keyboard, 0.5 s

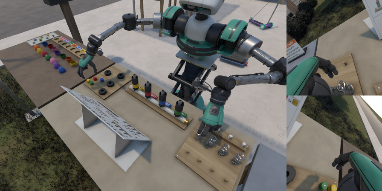R -379 593 752, -1 100 1, -82 0 -57, 68, tips 15 6 124, 24 88 126, 6 89 125, -10 40 66, -21 39 60. L 252 592 340, 0 100 2, 42 -1 91, 43, tips 15 -18 125, 24 -75 126, 6 -76 126, -10 -40 66, -21 -39 59. Base. Camera 699, -3 73 68, 100 3 0

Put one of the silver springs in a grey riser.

L> f22 k1 x17 thumb 0 -9 0 index 0 10 0 middle 0 10 0
